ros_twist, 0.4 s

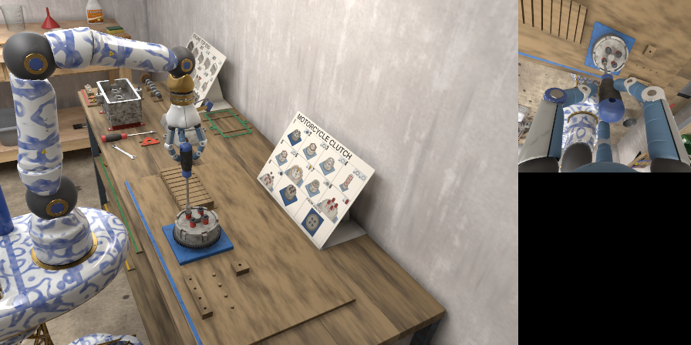R 401 -23 306, -2 -8 -100, -29 -95 8, 30, tips 0 -20 145, 24 10 147, -20 10 147. Base. Camera -36 -923 919, 51 66 -56, 82 -57 7

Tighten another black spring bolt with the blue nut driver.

twist: {linear: {x: 0.000, y: 0.000, z: 0.000}, angular: {x: 0.00, y: 0.00, z: 0.00}}
gripper: {position: 0.036}
thumb: {thumb_x: 0.000, thumb_y: 0.000, thumb_z: 0.000}
index: {index_x: 0.003, index_y: 0.004, index_z: 0.001}
middle: {middle_x: -0.003, middle_y: 0.002, middle_z: 0.000}
cmd_vel: {linear: {x: 0.000, y: 0.000}, angular: {z: 0.000}}
